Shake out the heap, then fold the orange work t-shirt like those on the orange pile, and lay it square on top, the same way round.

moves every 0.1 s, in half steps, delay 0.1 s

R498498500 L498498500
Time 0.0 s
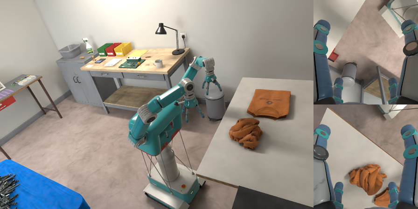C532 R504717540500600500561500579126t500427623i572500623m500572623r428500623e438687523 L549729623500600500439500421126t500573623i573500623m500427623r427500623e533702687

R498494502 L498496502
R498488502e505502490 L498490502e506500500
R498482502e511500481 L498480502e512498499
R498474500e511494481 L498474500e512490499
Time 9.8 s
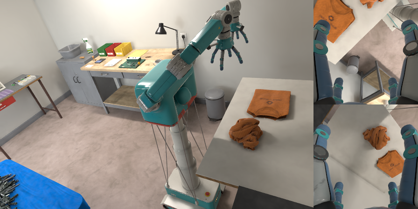C532 R557630519500600500551500586126t500427623i572500623m500572623r428500623e497610494 L591641606500600500449500414126t500573623i573500623m500427623r427500623e572622666

hold
hold
hold
hold
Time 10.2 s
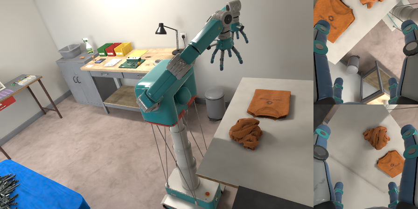C532 R556629519500600500551500586126t500427623i572500623m500572623r428500623e497610494 L591641606500600500449500414126t500573623i573500623m500427623r427500623e572622666

B500500500 E500492
E500468
E500437
E500413
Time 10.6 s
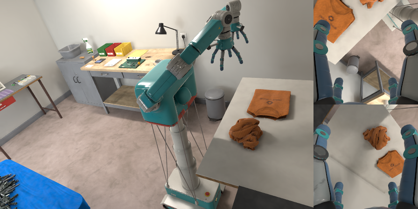C532 R556630519500600500551500586126t500427623i572500623m500572623r428500623e497610494 L591641606500600500449500414126t500573623i573500623m500427623r427500623e572622666

E500409
E500427
hold
hold
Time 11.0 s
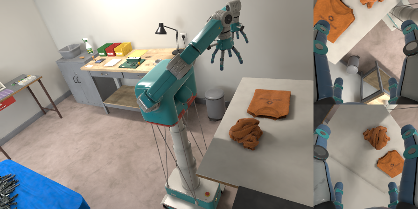C532 R556630519500600500551500586126t500427623i572500623m500572623r428500623e497610494 L591641606500600500449500414126t500573623i573500623m500427623r427500623e572622666

hold
hold
hold
hold
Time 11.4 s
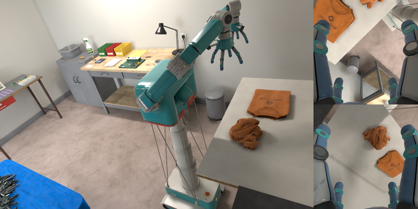C532 R556630519500600500551500586126t500427623i572500623m500572623r428500623e497610494 L591641606500600500449500414126t500573623i573500623m500427623r427500623e572622666

hold
R494532506501514497500t500507500i493500500m500493500r507500500e481496472
R490570511503528494500t500512500i488500500m500488500r512500500e471498447
R485584511505534492500t500511500i489500500m500489500r511500500e473506442
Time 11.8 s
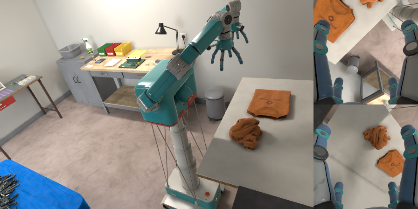C532 R556635520501600500557499582123t500432624i568500624m500568624r432500624e494610488 L591641606500600500449500414126t500573623i573500623m500427623r427500623e572622666

R487582513506536494500t500509499i490500499m500490499r510500499e483512452
R489582513504536495500t500506500i490500500m500490500r510500500e491518457
R492582514503534494500t500505500i489500500m500489500r511500500
R492580514505534492500t500505500i488500500m500488500r512500500
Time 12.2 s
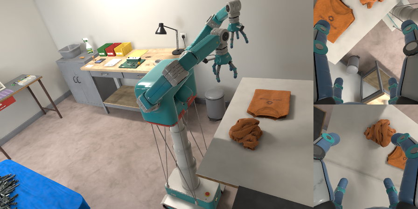C532 R554653522506600502576494565097t500444623i554500623m500554623r446500623e491613479 L591641606500600500449500414126t500573623i573500623m500427623r427500623e572622666

R491580512505534492500t500506500i489500500m500489500r511500500
R491580512504534495500t500508500i489500500m500489500r511500500
R494580513504534495500t500508500i489500500m500489500r511500500e502510492
R496580514503534494500t500509500i495500500m500495500r505500500
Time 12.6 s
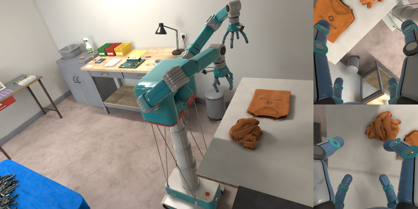C532 R552672525512599503590488543076t500452623i541500623m500541623r459500623e491616475 L591641606500600500449500414126t500573623i573500623m500427623r427500623e572622666

R496578514503534494500t500509500i495500500m500495500r505500500
R496578514505534492500t500502500
R498578513505536492500t500508498i484500496m500484496r516500496
R500578512503536494500t500504500i499500500m500499500r501500500e521510516
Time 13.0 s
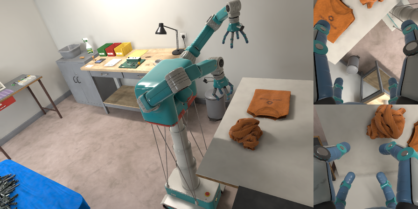C532 R552689527517598502597483518062t500460623i535500623m500535623r465500623e494619476 L591641606500600500449500414126t500573623i573500623m500427623r427500623e572622666

R502578511504530495500t500505500e524510521
R503576510503514494500
R503578510501498495500i503500500
R503578510501490495500m500501500r499500500
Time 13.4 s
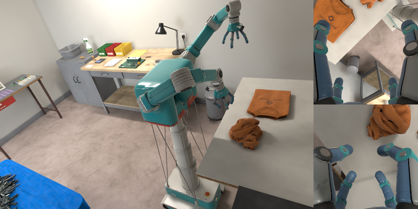C532 R553707529522598500598478502055t500465623i534500623m500534623r466500623e500623479 L591641606500600500449500414126t500573623i573500623m500427623r427500623e572622666

R504576511501488495500
R505576513501488495500
R505576513501488495500e531540514
R507576512501488495500
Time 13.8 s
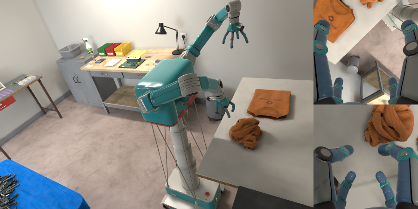C532 R554725532525597504596475510055t500466623i534500623m500534623r466500623e507633481 L591641606500600500449500414126t500573623i573500623m500427623r427500623e572622666

R507574512501488495500
R507574512501488495500
R507574512500488493500
R507574512500488493500e524556516
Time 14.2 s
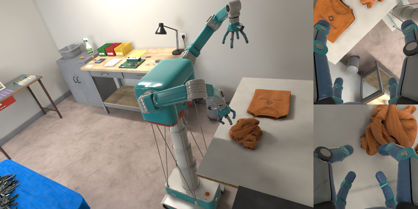C532 R556741534528596507594471518056t500466623i534500623m500534623r466500623e513645483 L591641606500600500449500414126t500573623i573500623m500427623r427500623e572622666

R508574514501488495500
R511572515501488495500
R510574513501490495500
R512574512500490496500
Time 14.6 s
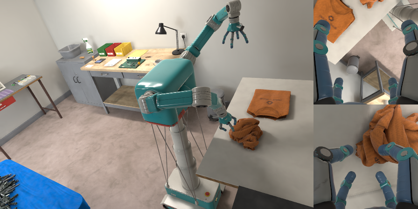C532 R559758537531594510591467527056t500466623i534500623m500534623r466500623e517659486 L591641606500600500449500414126t500573623i573500623m500427623r427500623e572622666

R513572513500488496500e511566519 Le502500499
R513572513500488493500e507568519
R512566512500488493500e503562517
R507540508
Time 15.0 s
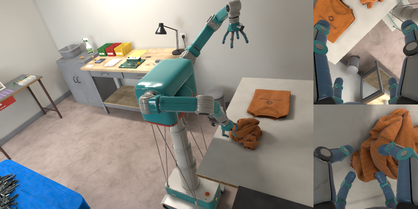C532 R561772540534593513587464533056t500466623i534500623m500534623r466500623e519670489 L591641606500600500449500414126t500573623i573500623m500427623r427500623e573622666

hold
R498498501
hold
R500500500t500504500i496500500m500496500r504500500
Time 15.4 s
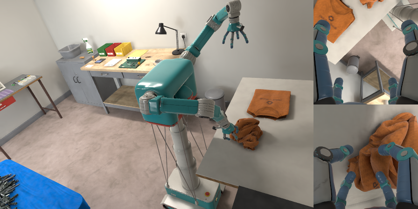C532 R562778541535593514586463536056t500466623i534500623m500534623r466500623e519675491 L591641606500600500449500414126t500573623i573500623m500427623r427500623e573622666

R510518506t500507498i489500497m500488497r512500497
R519538509t500502500i497500500m500497500r503500500
R520546511t500508498i488500497m500488496r512500496
R519542509t500499501i503500501m500503501r497500501
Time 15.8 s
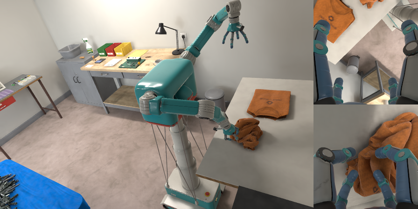C532 R565784542535593514586463536044t500470622i528500622m500528622r472500622e519681495 L591641606500600500449500414126t500573623i573500623m500427623r427500623e573622666

R516536507
R513532506i506500502
R510528506e499526526
R510524506
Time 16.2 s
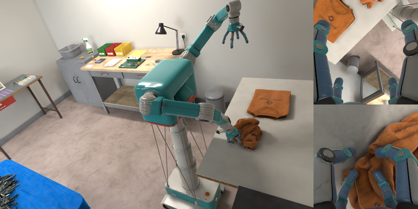C532 R569792544535593514586463536046t500470623i530500623m500529623r471500623e519688500 L591641606500600500449500414126t500573623i573500623m500427623r427500623e573622666

R509520504m500502500
R505516504e491526505
R501514502
Rt500493503
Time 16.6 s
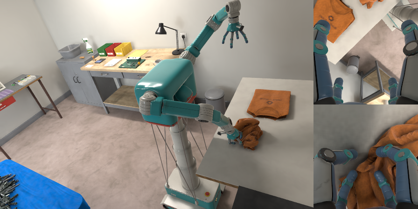C532 R570795544535593514586463536042t500475621i530500623m500530623r470500623e518691502 L591641606500600500449500414126t500573623i573500623m500427623r427500623e573622666

R503510501t500491504m500501501
Rt500489505
Rt500488505
Rt500487505
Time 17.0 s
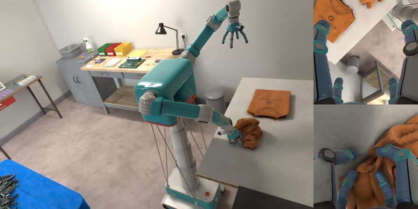C532 R570795544534593514586463536042t500475621i530500623m500531623r470500623e518691502 L591641606500600500449500414126t500573623i573500623m500427623r427500623e573622666

Rt500486505
R500514500t500498503i495500500m500495500r505500500
R502520499t500501502m500494500
R504524500t500501502i495500500m500494500r505500500
Rt500499503i495500500m500494500r505500500
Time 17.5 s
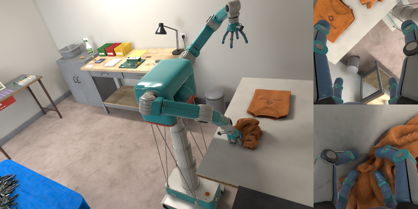C532 R571796544534593514586463536032t500482620i527500623m500527624r474500623e518693502 L591641606500600500449500414126t500573623i573500623m500427623r427500623e573622666

Rt500497504m500494499r505500500
Rt500498504i496500501m500494500r505500500
Rt500498504m500494500r505500500
Rt500498504i502500501m500494500r505500500
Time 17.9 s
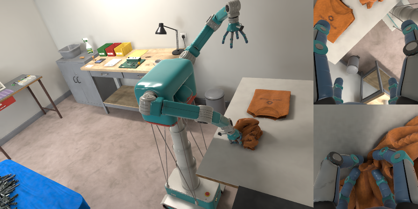C532 R571796545535593515585462536023t500487620i523500622m500523624r479500623e518693502 L591641606500600500449500414126t500573623i573500623m500427623r427500623e573622666

Rt500499503m500492499r505500500
Rt500500503m500491499r506500500
Rt500500503i502500501m500493499r506500500
Rt500501502m500497498r506500500
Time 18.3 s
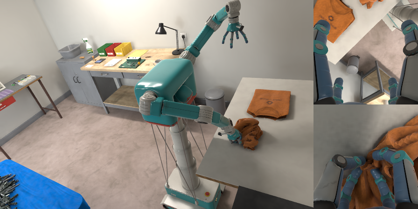C532 R571796545535592515585462536016t500491621i524500622m500520625r484500624e518693502 L591641606500600500449500414126t500573623i573500623m500427623r427500623e573622666

Rt500502502m500497498r507500500
Rt500503501r507500499
Rt500503501i501500501r507500499
Rt500504500i501500501r508500499
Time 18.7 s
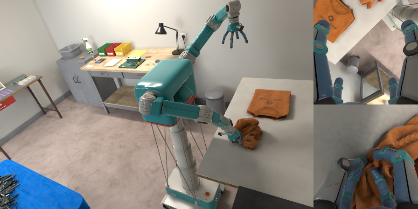C532 R572796544536592515585462536012t500495623i525500622m500520624r487500624e518693502 L591641606500600500449500414126t500573623i573500623m500427623r427500623e573622666

Rt500505500r504500499
R494514501501500502500t500506500r502500499
Rt500510493i486500495m500482491r518500490
Rt500520484i470500485m500466479r533500477
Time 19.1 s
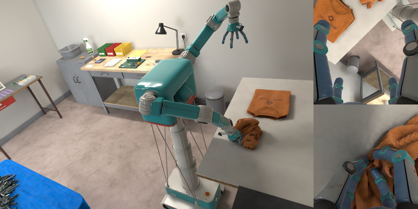C532 R572796544536592515585461535008t500499624i525500622m500520624r488500624e517693502 L591641606500600500449500414126t500573623i573500623m500427623r427500623e573622666

R496512500t500526474i461500472m500457464r540500462
Rt500523479i471500478m500460467r538500464
Rt500519481i476500482r537500464
Rt500513488i482500486m500463470r530500470
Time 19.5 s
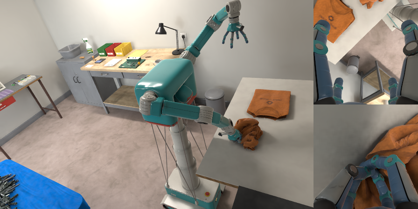C532 R572797544536592515585461535000t500511615i506500615m500514621r499500619e517694502 L591641606500600500449500414126t500573623i573500623m500427623r427500623e573622666

R493508500t500488508i513500508m500502501r495500504
R489492497t500491508i508500508m500502501r499500505
R487470494r502500504
R486454492t500492506i501500503m500499500r506500501
